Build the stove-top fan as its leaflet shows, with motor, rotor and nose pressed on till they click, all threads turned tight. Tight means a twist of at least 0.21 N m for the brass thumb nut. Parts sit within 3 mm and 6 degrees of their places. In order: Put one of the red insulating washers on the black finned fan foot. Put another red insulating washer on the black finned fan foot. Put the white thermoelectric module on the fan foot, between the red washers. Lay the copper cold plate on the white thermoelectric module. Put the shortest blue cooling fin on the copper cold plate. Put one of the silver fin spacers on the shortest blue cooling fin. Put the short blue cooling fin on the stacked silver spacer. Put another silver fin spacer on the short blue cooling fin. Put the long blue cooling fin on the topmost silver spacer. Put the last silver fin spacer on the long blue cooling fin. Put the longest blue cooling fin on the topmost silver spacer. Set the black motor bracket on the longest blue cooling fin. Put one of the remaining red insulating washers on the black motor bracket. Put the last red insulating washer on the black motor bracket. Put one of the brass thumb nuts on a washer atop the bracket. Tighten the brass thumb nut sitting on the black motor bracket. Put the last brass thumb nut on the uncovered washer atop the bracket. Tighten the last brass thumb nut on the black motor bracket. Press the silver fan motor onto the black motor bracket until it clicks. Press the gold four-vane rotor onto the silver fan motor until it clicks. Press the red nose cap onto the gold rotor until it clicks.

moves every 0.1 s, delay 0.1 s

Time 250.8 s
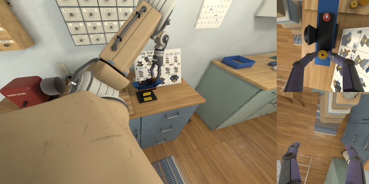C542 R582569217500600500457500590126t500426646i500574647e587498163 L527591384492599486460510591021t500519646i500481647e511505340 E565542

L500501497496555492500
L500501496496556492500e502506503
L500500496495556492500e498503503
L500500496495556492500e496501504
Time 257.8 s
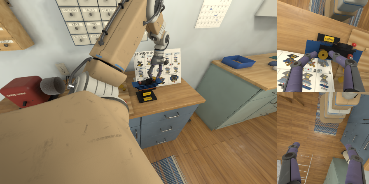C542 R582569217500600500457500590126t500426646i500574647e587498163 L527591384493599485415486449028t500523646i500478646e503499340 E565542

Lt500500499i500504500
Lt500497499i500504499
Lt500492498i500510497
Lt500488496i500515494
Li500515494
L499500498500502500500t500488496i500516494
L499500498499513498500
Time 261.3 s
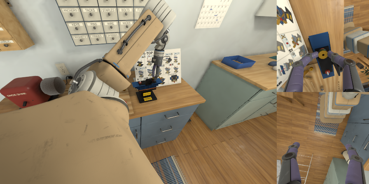C542 R582569217500600500457500590126t500426646i500574647e587498163 L527591384492599485511486402021t500519646i500482645e513510342 E565542

L499500497497533495500
L500500497497529496500e497501503
L499501497497526496500
L499501497498517497500
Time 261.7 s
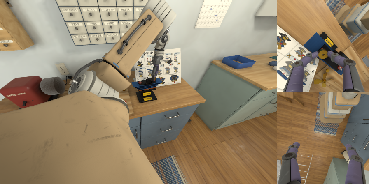C542 R582569217500600500457500590126t500426646i500574647e587498163 L527591384492599485458483411021t500520646i500482645e513510341 E565542

hold
Lt500490497i500512497
Lt500489496i500513496
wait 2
L499500497t500494498i500507498
L499499497t500500501i500501500
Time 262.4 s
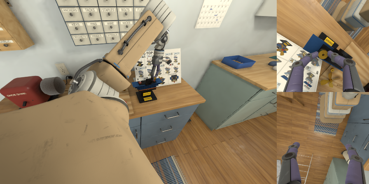C542 R582569217500600500457500590126t500426646i500574647e587498163 L527591384493599485444483419021t500520646i500482645e513510342 E565542

L499496497t500502500i500498500
L499493497500498501500t500503500i500497500
L498491498501487502500e491490500
L498492498502475504500
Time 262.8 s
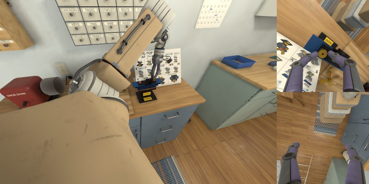C542 R582569217500600500457500590126t500426646i500574647e587498163 L527589384492599485448483416027t500522646i500479646e512509342 E565542

L499496498502471505500t500502499
L499499498503469505500i500499501
L499501498504461506500t500501500i500498501
L500500498504452507500
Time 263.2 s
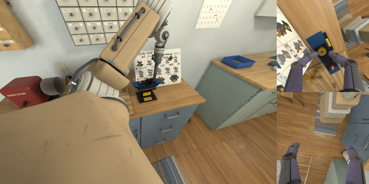C542 R582569217500600500457500590126t500426646i500574647e587498163 L526587384492599485492484402030t500525646i500478646e509506341 E565542

L500500498504449508500
L499500498505448508500
L499501498505446508500
L500500498505446508500
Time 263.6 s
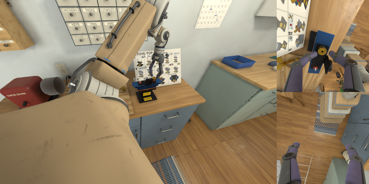C542 R582569217500600500457500590126t500426646i500574647e587498163 L527587384492599485565493424031t500525646i500477646e507502340 E565542

L499500498505446508500
L499500498504447508500e498499500
L499500498504446508500
L499500499504446509500e500501501
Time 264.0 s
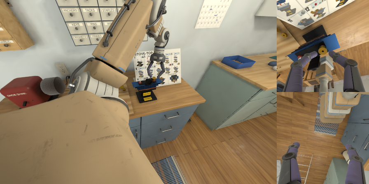C542 R582569217500600500457500590126t500426646i500574647e587498163 L527587384493599485600506495031t500525646i500477646e505500340 E565542

L499500498504446509500
L500501498505447508500e501501500
L499500498505446508500
L499500498504447508500e500502501
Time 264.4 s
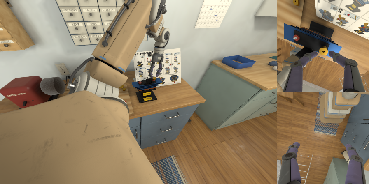C542 R582569217500600500457500590126t500426646i500574647e587498163 L527587384493599485570516569031t500525646i500477646e505500340 E565542

L499500498504447508500
L499501499504447509500e501502501
L499500498504446508500
L499500498504446508500e500501501
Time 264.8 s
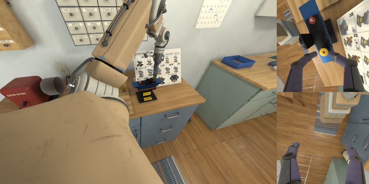C542 R582569217500600500457500590126t500426646i500574647e587498163 L526587384492599485497515599031t500525646i500477646e505500339 E565542

L499500498504446508500
L499501499504446509500e501502501
L500500498504447508500e501502502
L500501498504447508500
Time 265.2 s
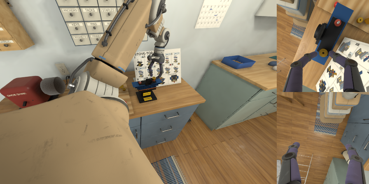C542 R582569217500600500457500590126t500426646i500574647e587498163 L526587384492599485425504566031t500525646i500477646e505500340 E565542

L499502498504448508500e498501501
L499504498504453507500
L499506499503461506500
L499507498502468505500
